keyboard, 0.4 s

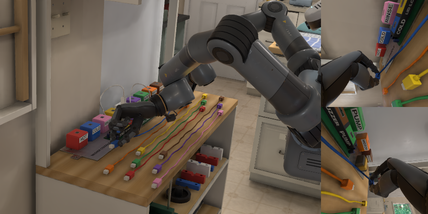R 149 548 1738, 29 67 69, -76 -27 58, 2, tips 15 32 123, 24 58 125, 6 44 66, -13 40 59. L -76 549 1213, -36 68 -64, 93 24 -27, 1, tips 13 -32 123, 24 -55 125, 6 -44 69, -13 -40 60. Base. Camera 607, 3 34 94, 100 -8 0

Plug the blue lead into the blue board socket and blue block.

R> a39 r68 s29 k7 e14 j18 x2 thumb 0 -4 2 index 0 4 2 middle 0 1 -1 ring 0 1 -1 L> a20 r66 w5 i18 q6 l4 x1 index 0 0 -1 middle 0 0 -4 ring 0 -1 -3
